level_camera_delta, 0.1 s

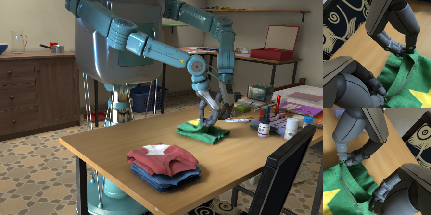R 172 364 1091, -28 93 24, 89 34 -30, 0, tips 14 45 122, 20 54 125, 5 55 125. L 239 364 1168, -28 93 24, -41 -35 84, 0, tips 11 -45 122, 20 -56 125, 4 -57 125. Base. Camera 440, 1 28 96, 100 -4 0

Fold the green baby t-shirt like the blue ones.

R499500500500500500500t505523488i500481491m500490495 L500500500500500500500t507476488i499520490m501509495
